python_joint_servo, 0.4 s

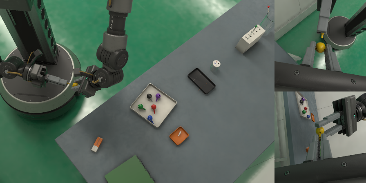R joints 43 -13 -71 83 -16 -17 132, 418 355 145, 17 98 -11, 6 10 99, 5. L joints -39 128 -3 104 -8 52 -138, 423 404 146, -11 -65 -75, -98 19 -1, 22. Torso joints 739. Camera 928 605 1246, -42 3 -91, -7 100 7
right.servo_j([0.743, -0.225, -1.232, 1.450, -0.273, -0.305, 2.311])
right.gripper.move(0.005)
left.servo_j([-0.688, 2.240, -0.053, 1.820, -0.144, 0.909, -2.402])
left.gripper.move(0.022)
torso.move(0.739)

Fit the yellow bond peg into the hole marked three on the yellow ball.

right.servo_j([0.745, -0.244, -1.233, 1.418, -0.268, -0.294, 2.302])
right.gripper.move(0.000)
left.servo_j([-0.690, 2.239, -0.052, 1.818, -0.144, 0.911, -2.400])
left.gripper.move(0.000)
